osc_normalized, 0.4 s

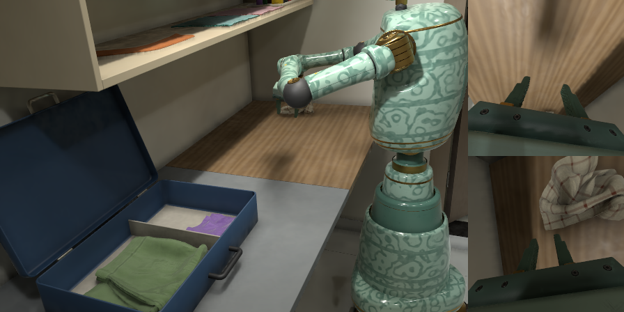R 609 -417 101, 43 -22 -87, -90 -18 -40, 31. L 460 57 183, 17 -31 -93, 99 2 17, 60. Base. Camera -53 1706 748, 39 -83 -39, -92 -38 -9

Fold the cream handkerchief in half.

[0.054, -0.027, -0.102, -0.215, 0.093, 0.391, 0.44, 0.000, 0.000, 0.000, 0.000, 0.000, 0.000, -0.09, 0.000, 0.000, 0.000]
